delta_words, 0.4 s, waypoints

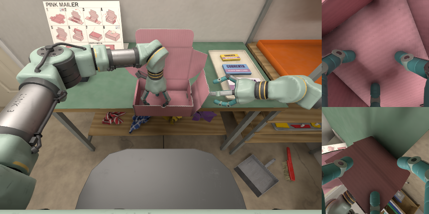R 218 429 410, -70 55 47, -27 41 -87, 77, tips 0 -48 146, 41 24 146, -39 22 146. L -21 509 433, 0 100 -1, 5 1 100, 70, tips 0 43 147, 38 -21 147, -36 -21 147. Base. Head 0 52. Camera 526, 0 79 61, 100 0 0

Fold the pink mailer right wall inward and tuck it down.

R left 34 down 16 near 21 tipnear 23 cw 22 tipleft 21 open 3t500500500i501500500m496501501 L left 2 down 10 tipaway 0 close 18t500500499i494501500m506503499 B500500500
